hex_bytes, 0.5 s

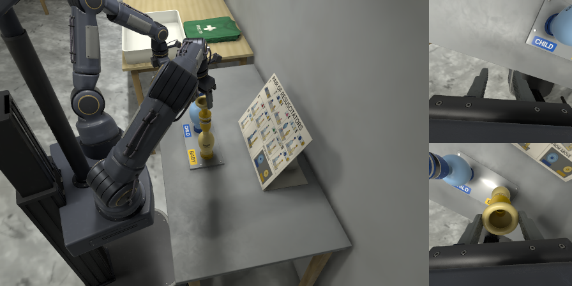R -50 715 906, 8 99 8, 72 0 -70, 60. L -236 808 1192, 0 100 0, 44 0 -90, 42. Base. Camera 1749, -1 72 70, 100 1 0

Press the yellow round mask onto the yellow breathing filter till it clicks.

84080183D7F873F8009578008008008008008009EC800800800
